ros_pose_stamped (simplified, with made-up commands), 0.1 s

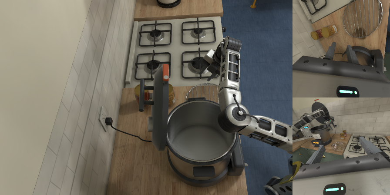R 427 -333 365, 41 91 -7, 91 -40 12, 110. L 549 215 275, 36 22 -91, -90 -19 -40, 35. Camera 33 830 1235, 52 -29 -80, -65 -75 -14
right_pose: {position: {x: 0.4271, y: -0.3333, z: 0.3653}, orientation: {x: -0.589, y: -0.434, z: -0.593, w: 0.336}}
right_gripper: {position: 0.1100}
left_pose: {position: {x: 0.5487, y: 0.2151, z: 0.2746}, orientation: {x: -0.768, y: 0.603, z: -0.075, w: 0.203}}
left_gripper: {position: 0.0349}

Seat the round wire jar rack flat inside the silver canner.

right_pose: {position: {x: 0.4272, y: -0.3334, z: 0.3653}, orientation: {x: -0.589, y: -0.434, z: -0.593, w: 0.336}}
left_pose: {position: {x: 0.5655, y: 0.1989, z: 0.2374}, orientation: {x: -0.822, y: 0.546, z: -0.010, w: 0.164}}
